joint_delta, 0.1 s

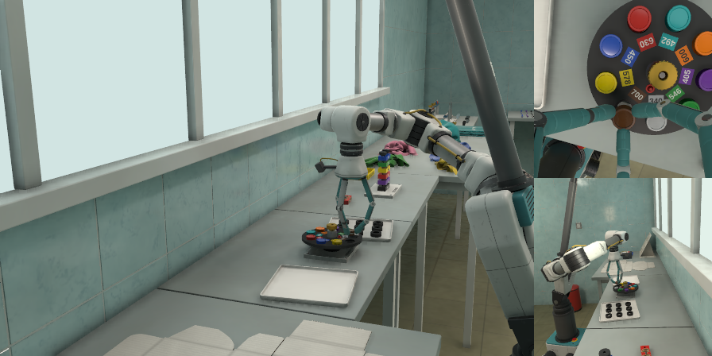R joints 131 38 -90 109 -69 97 -14, 491 -72 901, 0 0 -100, -7 -100 0, 20, tips 0 -16 199, 15 9 199, -14 8 199. Torso joints 130. Base. Camera -80 1295 1361, 51 -84 -21, -86 -51 -2

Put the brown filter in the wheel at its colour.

R498499498498500502499485t500510497i486491495m514491495 B500500500
